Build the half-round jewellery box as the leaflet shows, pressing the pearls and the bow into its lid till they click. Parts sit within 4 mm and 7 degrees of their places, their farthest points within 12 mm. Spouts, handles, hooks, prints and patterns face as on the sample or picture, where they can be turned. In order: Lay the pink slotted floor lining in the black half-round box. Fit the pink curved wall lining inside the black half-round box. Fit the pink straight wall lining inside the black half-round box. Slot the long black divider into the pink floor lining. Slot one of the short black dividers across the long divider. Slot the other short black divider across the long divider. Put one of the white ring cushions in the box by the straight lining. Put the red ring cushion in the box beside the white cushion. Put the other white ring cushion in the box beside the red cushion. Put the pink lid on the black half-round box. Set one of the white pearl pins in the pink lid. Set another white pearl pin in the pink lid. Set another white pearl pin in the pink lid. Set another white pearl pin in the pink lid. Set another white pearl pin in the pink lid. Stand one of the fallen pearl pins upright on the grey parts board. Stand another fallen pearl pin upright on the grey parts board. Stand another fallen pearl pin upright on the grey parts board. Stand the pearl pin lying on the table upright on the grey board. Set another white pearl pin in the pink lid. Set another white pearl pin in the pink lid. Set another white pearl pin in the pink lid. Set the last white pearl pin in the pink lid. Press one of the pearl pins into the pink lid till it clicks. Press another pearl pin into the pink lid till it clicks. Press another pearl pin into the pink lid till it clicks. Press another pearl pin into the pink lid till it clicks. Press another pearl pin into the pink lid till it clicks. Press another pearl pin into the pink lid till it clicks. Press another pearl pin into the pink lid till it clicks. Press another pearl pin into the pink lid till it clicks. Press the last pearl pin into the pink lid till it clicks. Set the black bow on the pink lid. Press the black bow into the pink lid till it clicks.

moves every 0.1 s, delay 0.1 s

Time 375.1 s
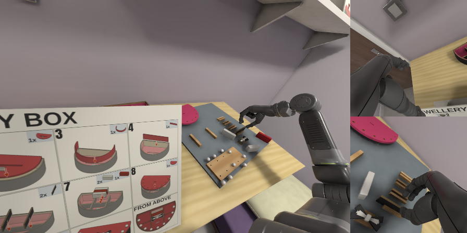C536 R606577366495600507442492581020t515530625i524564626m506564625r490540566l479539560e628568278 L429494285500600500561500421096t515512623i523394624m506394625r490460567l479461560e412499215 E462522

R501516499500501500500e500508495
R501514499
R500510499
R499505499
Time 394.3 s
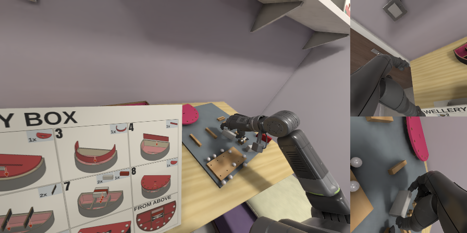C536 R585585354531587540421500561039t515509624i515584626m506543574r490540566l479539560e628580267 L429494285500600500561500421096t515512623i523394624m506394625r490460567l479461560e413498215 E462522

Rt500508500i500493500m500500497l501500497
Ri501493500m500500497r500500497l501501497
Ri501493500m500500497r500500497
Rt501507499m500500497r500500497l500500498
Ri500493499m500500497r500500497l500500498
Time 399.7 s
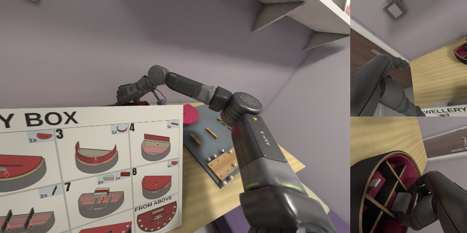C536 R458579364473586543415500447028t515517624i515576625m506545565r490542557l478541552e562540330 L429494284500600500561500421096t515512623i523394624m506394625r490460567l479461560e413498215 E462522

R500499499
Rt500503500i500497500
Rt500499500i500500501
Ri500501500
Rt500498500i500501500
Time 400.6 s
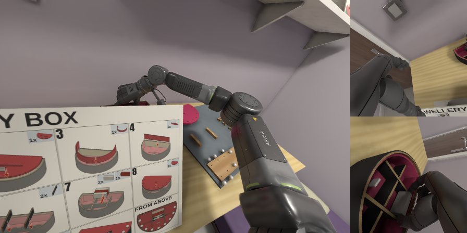C536 R458579364473586543415500447034t515513624i515580625m506545565r490542557l478541552e562540330 L429494284500600500561500421096t515512623i523394624m506394625r490460567l479461560e413498215 E462522

Rm500499507r500499503l500499503
Ri500505500m500500505r500499502l501498504
Rm500500504r500498504
Rm500500502l501499503
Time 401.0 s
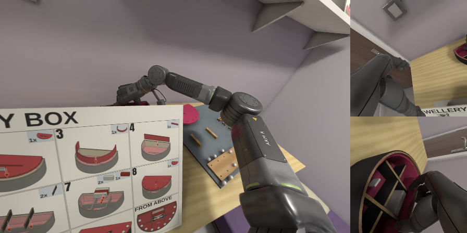C536 R458579364473586543415500447050t515502624i515591625m506544572r490541561l478539556e562540330 L429494284500600500561500421096t515512623i523394624m506394625r490460567l479461560e413498215 E462522

Rr500499503
Rr500500502l500500502
Rr500500502
hold
R500496498
R500492498
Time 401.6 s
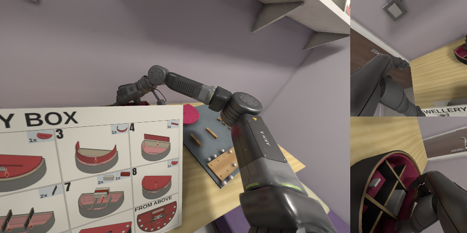C536 R458579364473586543415500447051t515502624i515591625m506544574r490540566l478539559e562540330 L429494284500600500561500421096t515512623i523394624m506394625r490460567l479461560e413498215 E462522

R500486499
R500480499e496491499
R499476499e496488498
R500475498
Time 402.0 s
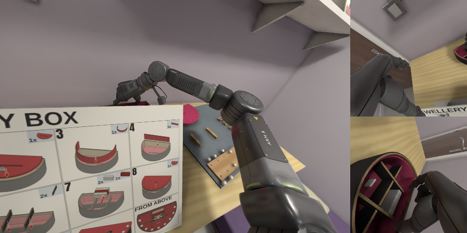C536 R458575364473586543415500447051t515502624i515591625m506544574r490540566l478539559e562538330 L429494284500600500561500421096t515512623i523394624m506394625r490460567l479461560e413498215 E462522

R500478498
R500482499
R500490499
R500495499
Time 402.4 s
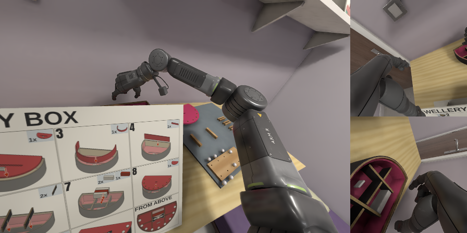C536 R458566364473586543415500447051t515502624i515591625m506544574r490540566l478539559e561534329 L430494284500600500561500421096t515512623i523394624m506394625r490460567l479461560e414498215 E462522

hold
hold
R501498498500501499500t500499500i500502500
R502498498501502497500t500493500i500508500
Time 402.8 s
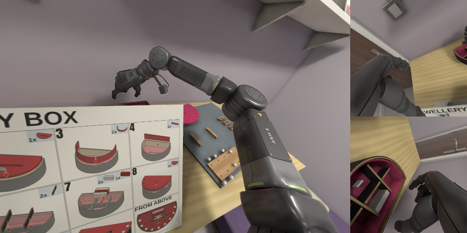C536 R458565364473586543415500447051t515502624i515591625m506544574r490540566l478539559e561534329 L430494284500600500561500421096t515512623i523394624m506394625r490460567l479461560e414498215 E462522

R503498497501505495500t500488500i500512499
R504498496501507493500t500488499i500511498
R505498496501509491500
R507497496501511489500
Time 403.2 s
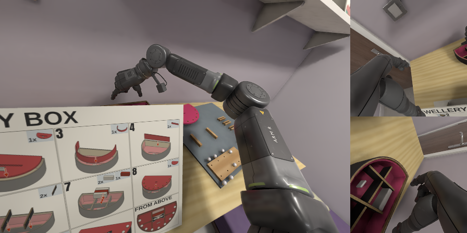C536 R460565363483588545412507453069t515489623i515604624m506544574r490540566l478539559e560531328 L430494284500600500561500421096t515512623i523394624m506394625r490460567l479461560e414498215 E462522

R508498495500513488500e489480494
R508498495500514487500
R509497495500514487500
R509497495500514487500
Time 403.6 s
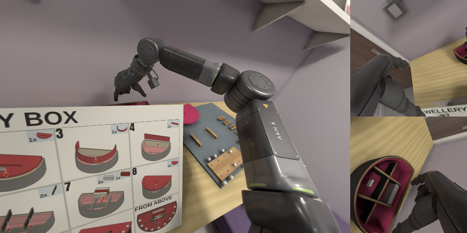C536 R464565362507588546407523470072t515488623i515605623m506544574r490540566l478539559e556524326 L430494284500600500561500421096t515512623i523394624m506394625r490460567l479461560e414498215 E462522

R509497496499514486500
R509497496498515486500
R508498497498514487500
R508498497498512489500
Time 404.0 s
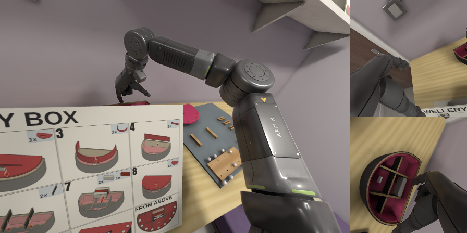C536 R469564361532585541409540488072t515488623i515605623m506544574r490540566l478539559e550518324 L430494284500600500561500421096t515512623i523394624m506394625r490460567l479461560e414498215 E462522

R507498497498510490500
R506498497498509492500
R504499498499506494500
R503499498499504496500
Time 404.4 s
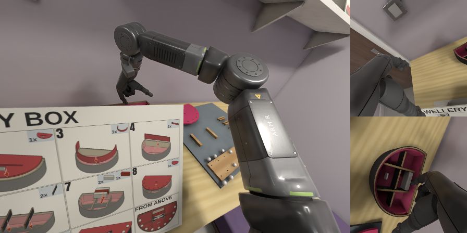C536 R472564360548581533414551499072t515488623i515605623m506544574r490540566l478539559e543516322 L430494284500600500561500421096t515512623i523394624m506394625r490460567l479461560e414498215 E462522

hold
hold
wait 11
R501503499
R500509499e498502501
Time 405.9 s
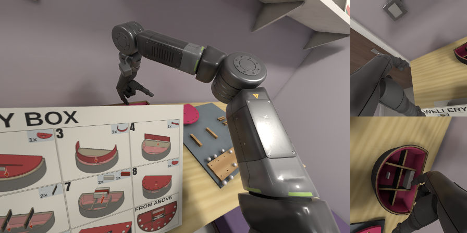C536 R473564359551580531415553501072t515488623i515605623m506544574r490540566l478539559e541516321 L430494284500600500561500421096t515512623i523394624m506394625r490460567l479461560e414498215 E462522

R500516499e499504502
R499519499
R500522499501501500500
R500522499
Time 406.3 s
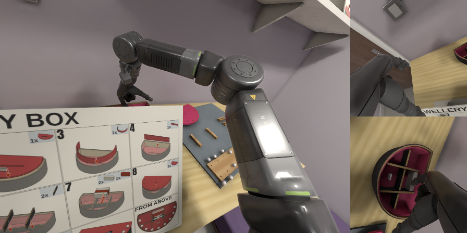C536 R473570360551580531415553501072t515488623i515605623m506544574r490540566l478539559e541518323 L429494284500600500561500421096t515512623i523394624m506394625r490460567l479461560e413498215 E462522

R500518499
R500512499
R500508499
R500505499
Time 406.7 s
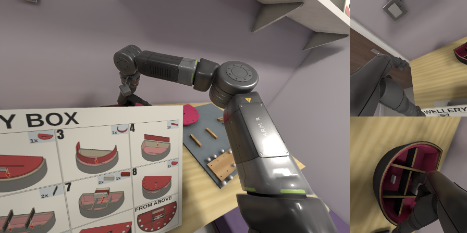C536 R472579360551580531415553502072t515488623i515605623m506544574r490540566l478539559e542521324 L429494284500600500561500421096t515512623i523394624m506394625r490460567l479461560e413498215 E462522

R500503500
R499502501
R498501503
R498501503
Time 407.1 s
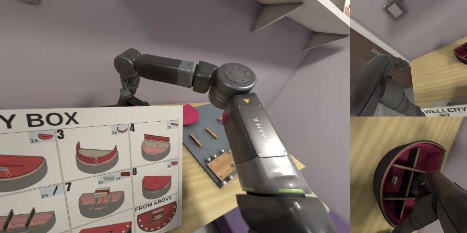C536 R472581360551580531415553502072t515488623i515605623m506544574r490540566l478539559e541522325 L429494284500600500561500421096t515512623i523394624m506394625r490460567l479461560e413498215 E462522

hold
R499499500
hold
R500498499
